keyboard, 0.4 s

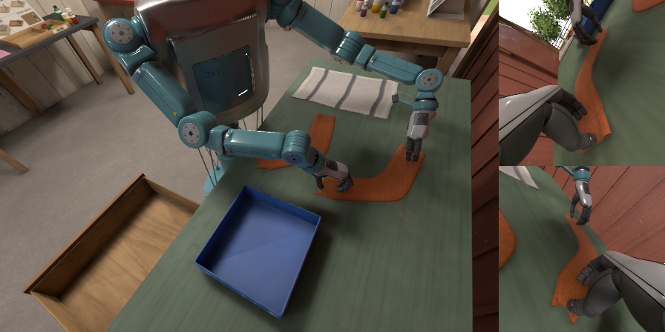R 192 619 401, 6 100 -1, 99 -6 -10, 38, tips 15 20 124, 21 73 125, 4 73 125. L 482 619 516, 18 96 -21, 47 11 88, 38, tips 14 -21 124, 21 -74 125, 4 -73 125. Base. Camera 1437, -8 77 63, 99 10 0

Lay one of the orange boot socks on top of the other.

R> d3 f1 s1 x12 thumb 0 6 0 index 0 -8 0 middle 0 -8 0 L> a2 f1 s3 x12 thumb -1 -7 0 index 0 9 0 middle 0 8 0
